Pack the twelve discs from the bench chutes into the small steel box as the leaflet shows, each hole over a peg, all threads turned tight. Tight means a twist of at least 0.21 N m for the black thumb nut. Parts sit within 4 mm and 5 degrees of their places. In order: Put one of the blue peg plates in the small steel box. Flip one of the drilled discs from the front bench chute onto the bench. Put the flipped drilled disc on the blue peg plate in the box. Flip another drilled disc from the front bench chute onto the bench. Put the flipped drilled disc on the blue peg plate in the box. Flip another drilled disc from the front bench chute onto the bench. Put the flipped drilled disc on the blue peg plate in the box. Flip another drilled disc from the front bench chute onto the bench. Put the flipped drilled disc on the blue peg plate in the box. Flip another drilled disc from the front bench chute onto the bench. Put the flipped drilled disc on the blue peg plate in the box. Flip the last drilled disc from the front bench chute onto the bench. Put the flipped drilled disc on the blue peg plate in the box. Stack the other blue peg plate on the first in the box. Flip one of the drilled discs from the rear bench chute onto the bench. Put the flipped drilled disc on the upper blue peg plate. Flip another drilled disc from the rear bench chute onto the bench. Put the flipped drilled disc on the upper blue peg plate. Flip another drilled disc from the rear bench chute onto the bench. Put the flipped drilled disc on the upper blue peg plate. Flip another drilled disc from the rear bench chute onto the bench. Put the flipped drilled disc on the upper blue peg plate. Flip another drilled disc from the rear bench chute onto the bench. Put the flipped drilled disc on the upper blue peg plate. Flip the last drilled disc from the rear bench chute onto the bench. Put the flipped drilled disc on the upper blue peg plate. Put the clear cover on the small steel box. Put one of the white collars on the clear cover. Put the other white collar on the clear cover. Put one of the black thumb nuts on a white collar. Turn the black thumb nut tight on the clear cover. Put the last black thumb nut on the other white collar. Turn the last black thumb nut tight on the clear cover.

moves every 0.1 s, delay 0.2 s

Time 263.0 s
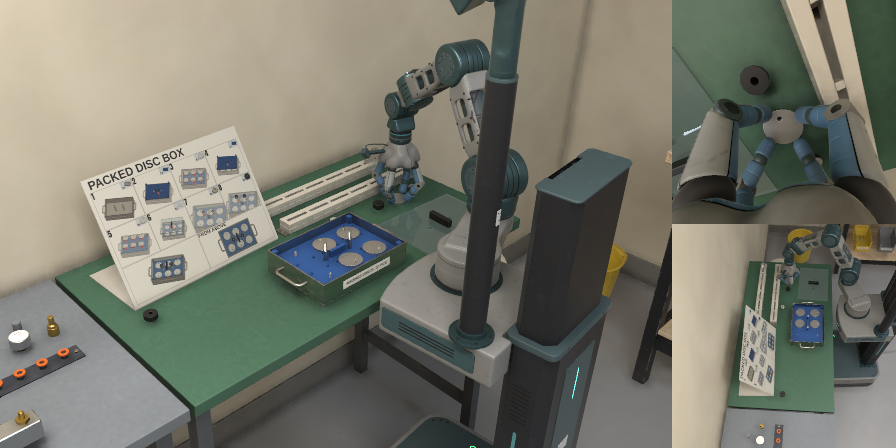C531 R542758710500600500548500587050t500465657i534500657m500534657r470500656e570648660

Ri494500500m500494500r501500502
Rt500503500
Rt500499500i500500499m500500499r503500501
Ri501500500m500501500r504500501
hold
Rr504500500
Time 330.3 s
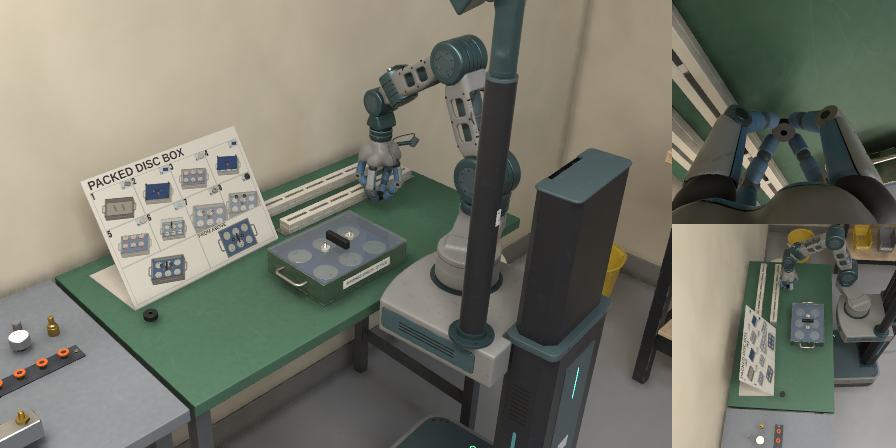C531 R528748696500600500457500410026t500478657i521500657m500522657r477500657e566643651

R485482456499492500500
R485487453499491499500
R484489452499491499500
R484489451499491500500
R484489451499491500500
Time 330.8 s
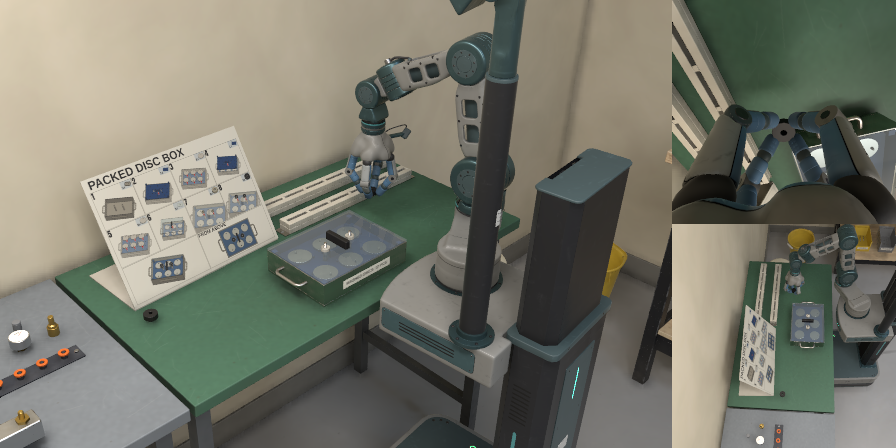C531 R521736675500600500469500405026t500478657i521500657m500522657r477500657e572638638

R484489452499491500500
R484489452499491500500
R484489452499491500500
R485489454499491500500
R486491459499492500500
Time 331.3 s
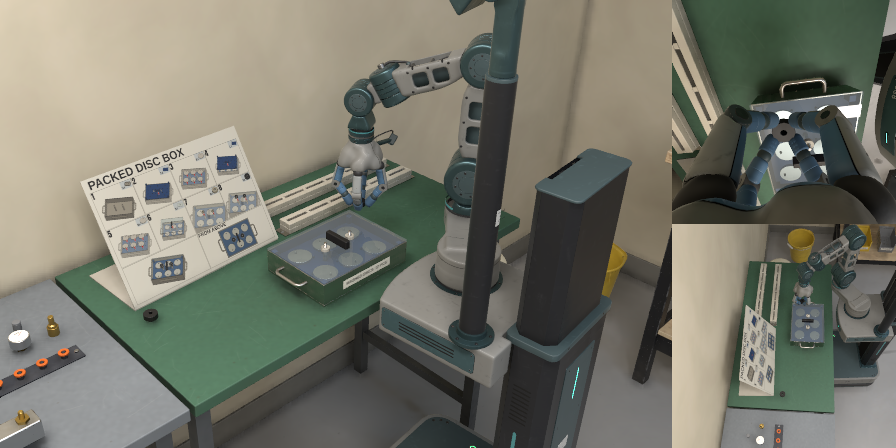C531 R512729647500600500487500401026t500478657i521500657m500522657r477500657e577637631

R490496469499494500500
R493500481
R497501491499498500500
R499501497500499500500
hold
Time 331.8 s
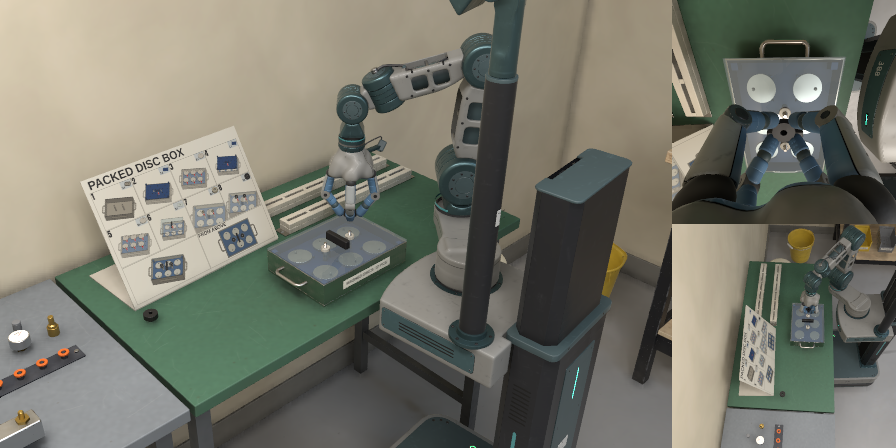C531 R508727633500600500495500400026t500478657i521500657m500522657r477500657e576637632

hold
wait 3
R500501500
R500503500
R500505500
R500506500
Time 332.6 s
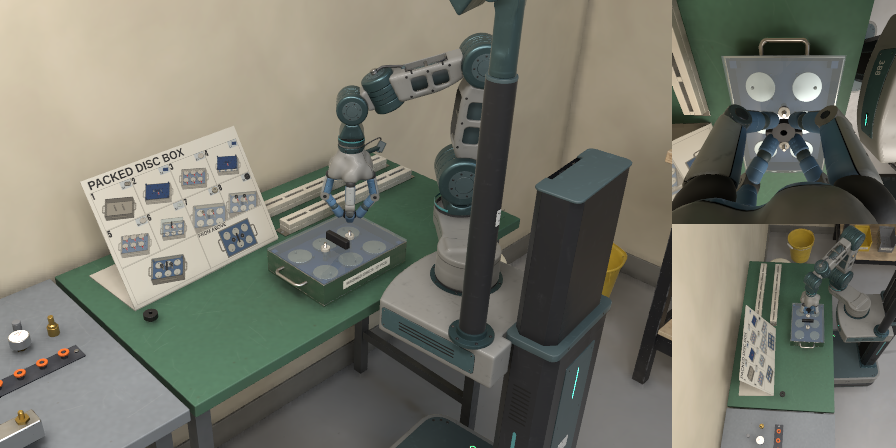C531 R508728633500600500496500400026t500478657i521500657m500522657r477500657e575637632

R500506500
R500506500
R500506500
R501505500
R501505500
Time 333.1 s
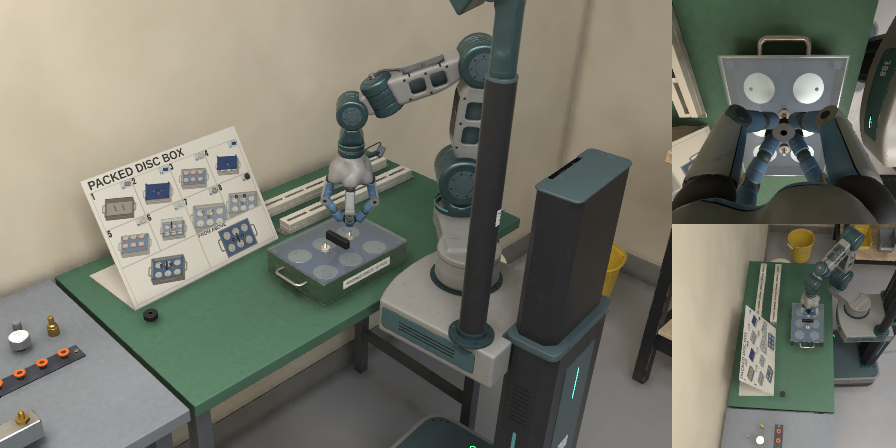C531 R508731633500600500496500400026t500478657i521500657m500522657r477500657e574637632

R500506500
R499506500
R500506500
R500506500
R500505500
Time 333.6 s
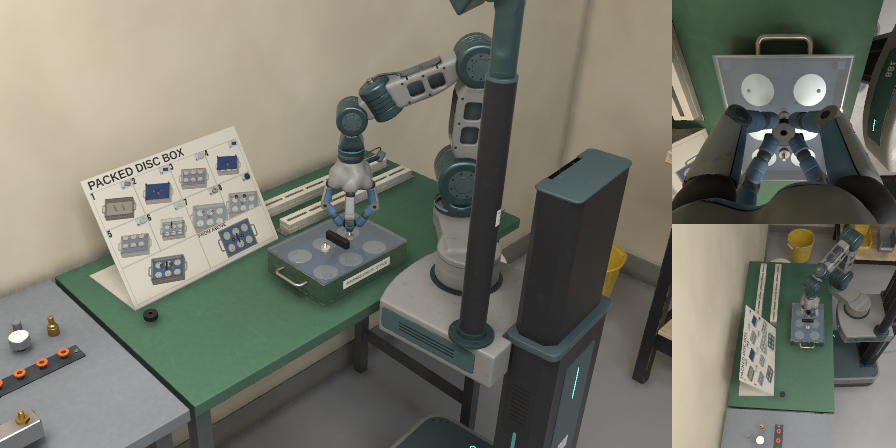C531 R508734633500600500496500400026t500478657i521500657m500522657r477500657e573637632

R500505500
hold
R500502500t500509496m499483491r516500492
R500502500
R500503500
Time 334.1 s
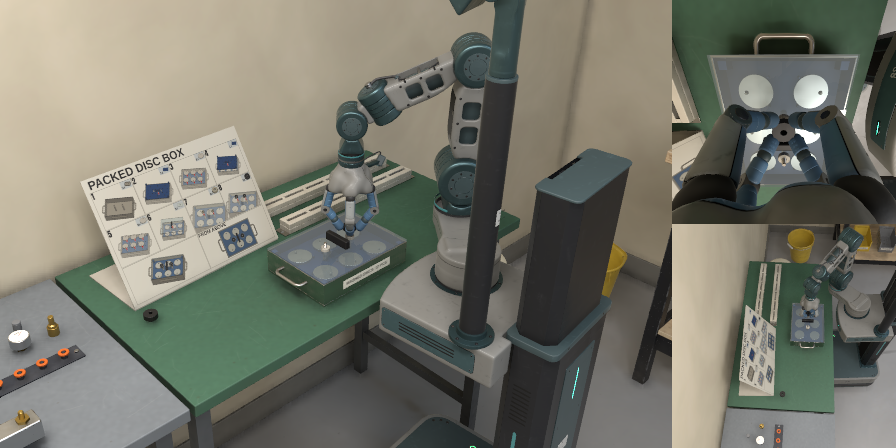C531 R508737633500600500496500400026t500478657i521500657m500522657r477500657e571637632

R500503500
R500502500
R500502500
hold
hold
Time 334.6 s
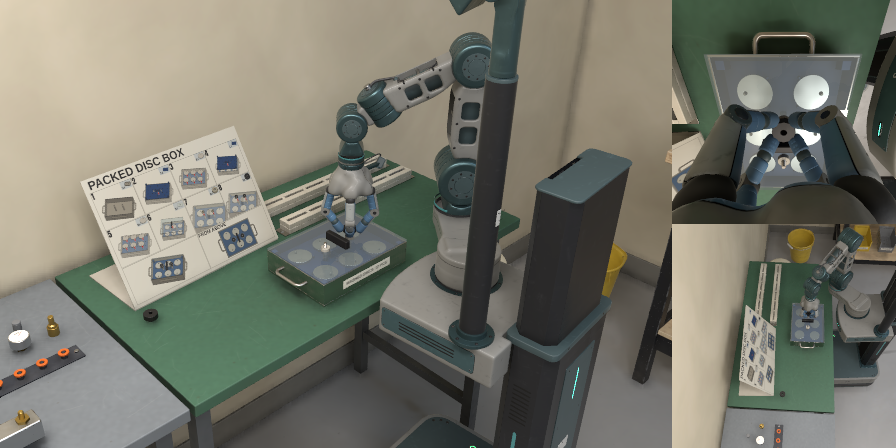C531 R508738633500600500496500400025t500478657i522500657m500522657r477500657e571637632

Rt500505498i490500496m500491496r509500496
R499501500499500499500t500501500i499500500m500499500r501500500
R499496500t500498500i502500500m500502500r498500500
R499491500500497500500t500497500i503500500m500503500r497500500
R500491500500481501500
R500496500500464500500r499500500
R500500500500455500500i502500500
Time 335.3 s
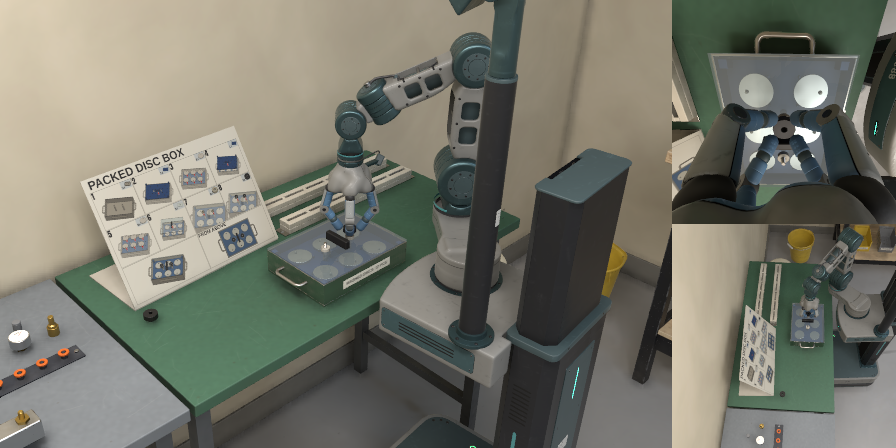C531 R507736633500600500501500400031t500475657i525500658m500525657r475500657e571637632

R500500500500453500500t500499500m500501500
R501499500500453500500r499500500
R500500500500454500500
R499500500500454501500
R500500500500457501500
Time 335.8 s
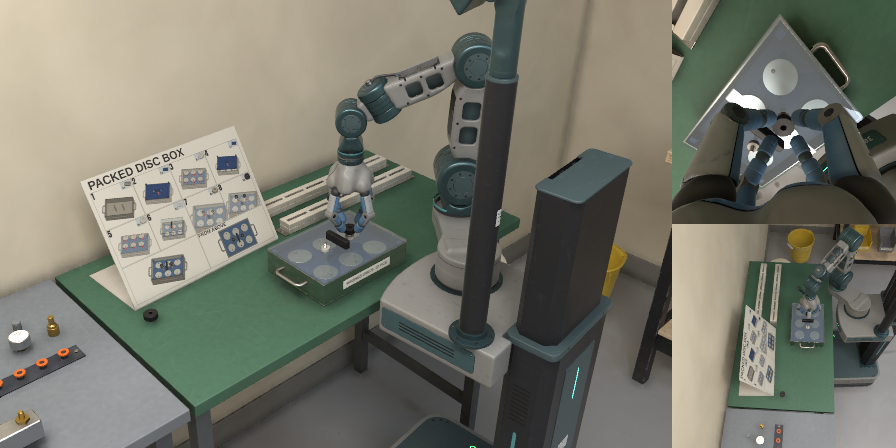C531 R508735633501600500579499439034t500473657i527500658m500526657r473500657e571637632

R501500500500472500500
R500500500
hold
hold
R500500500500502500500t500504500i494500499m500496500r504500500
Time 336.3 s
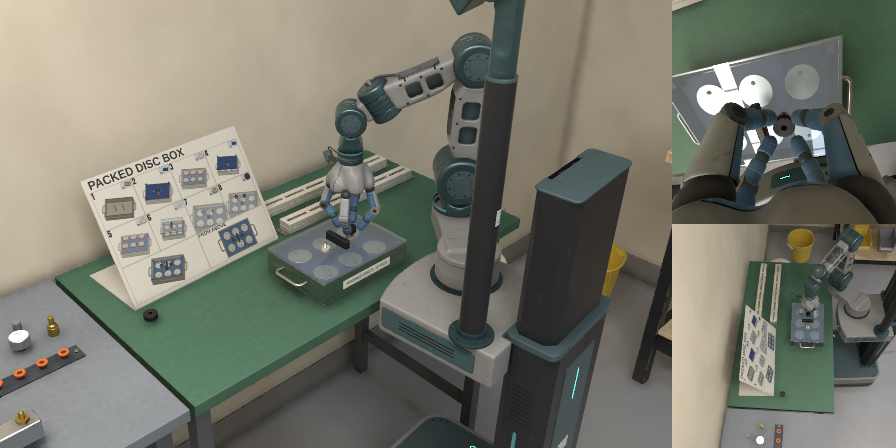C531 R508735633500600500597499476034t500473657i527500658m500526657r473500657e571637632

R500500500500503500500
R500500500500503500500t500504500m500496500r504500500
R500500500500504500500t500504500i496500500m500496500r504500500
R500500500500506500500t500504500i496500500m500496500r504500500
R500500500500512500500t500504500i499500500m500496500r504500500
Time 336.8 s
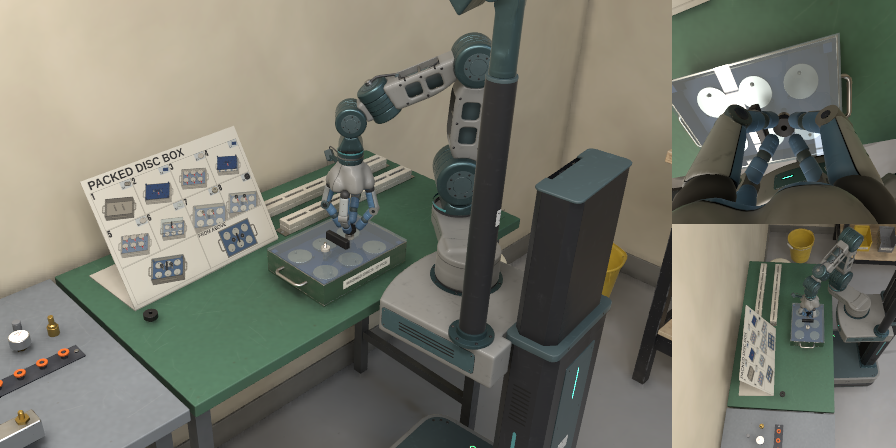C531 R508735633500600500596500472026t500478657i521500657m500523657r477500657e571637632

R500501500500530500500t500499500i501500500m500501500r504500500
R500501500500549500500t500501499i497500499m500498499r502500499
R500501500500558500500t500505498i491500497m500493497r506500497
R500501500500560499500m500492497
R500501500500561499500m500493497r505500497
